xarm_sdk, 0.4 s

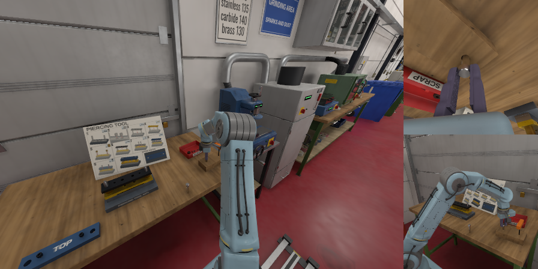R 537 -251 78, 0 -1 -100, -82 57 -1, 17. Base. Camera 16 134 585, 73 -49 -48, -56 -83 0
arm.set_servo_cartesian([537.1, -250.6, 78.0, -179.4, -0.5, -124.4])
arm.set_gripper_position(195)
base.move(0.0, 0.0, 0.0)

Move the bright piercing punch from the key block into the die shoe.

arm.set_servo_cartesian([539.3, -230.0, 141.7, -179.3, -0.4, -123.0])
arm.set_gripper_position(0)
